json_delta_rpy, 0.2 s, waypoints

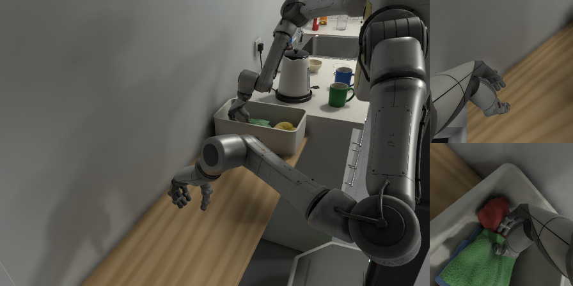R 570 -252 46, -38 -7 -92, 93 0 -38, 31, tips 15 27 134, 25 74 136, 7 74 135, -11 72 132. L 480 429 203, 0 0 -100, -99 14 0, 40, tips 14 -23 134, 25 -78 136, 7 -79 135, -11 -79 131. Camera 139 1014 818, 35 -77 -54, -92 -38 -6

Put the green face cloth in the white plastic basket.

{"right": {"position": {"x": 1.5, "y": -0.2, "z": -0.6}, "rotation": {"roll": -0.2, "pitch": 1.0, "yaw": 0.0}, "grip": 0.22, "thumb": {"thumb_x": 1.0, "thumb_y": 4.1, "thumb_z": -0.1}, "index": {"index_x": 0.0, "index_y": -6.0, "index_z": -0.1}, "middle": {"middle_x": 0.0, "middle_y": -5.0, "middle_z": -0.1}, "ring": {"ring_x": 0.0, "ring_y": -4.2, "ring_z": 0.0}}, "left": {"position": {"x": 0.4, "y": 0.0, "z": 0.0}, "grip": 0.39, "thumb": {"thumb_x": -0.4, "thumb_y": 0.2, "thumb_z": 0.0}, "index": {"index_x": 0.0, "index_y": -0.1, "index_z": 0.0}, "middle": {"middle_x": 0.0, "middle_y": -0.1, "middle_z": 0.0}}}
